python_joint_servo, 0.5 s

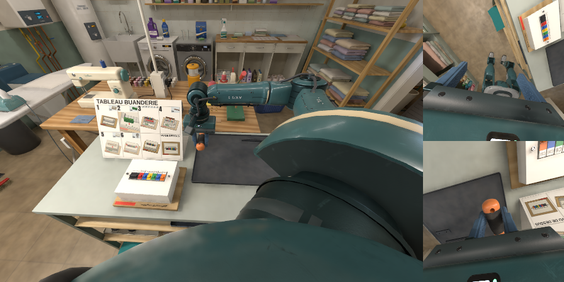R joints 71 69 -79 110 -98 86 -90, 416 -328 189, 0 1 -100, 76 65 1, 33. L joints 119 45 -83 115 -58 105 -105, 341 161 455, 0 0 -100, 0 -100 0, 110. Torso joints 481. Base. Head -45 44. Camera 87 -58 613, 51 -51 -70, -71 -71 0
right.servo_j([1.242, 1.197, -1.371, 1.916, -1.715, 1.502, -1.573])
right.gripper.move(0.033)
left.servo_j([2.084, 0.782, -1.448, 1.999, -1.021, 1.839, -1.825])
left.gripper.move(0.110)
torso.move(0.481)
base.move(0.000, 0.000, 0.000)
head.move(-0.787, 0.772)

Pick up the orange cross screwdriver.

right.servo_j([1.231, 1.195, -1.371, 1.915, -1.724, 1.493, -1.572])
right.gripper.move(0.000)
left.servo_j([2.076, 0.788, -1.453, 2.012, -1.029, 1.829, -1.823])
torso.move(0.494)
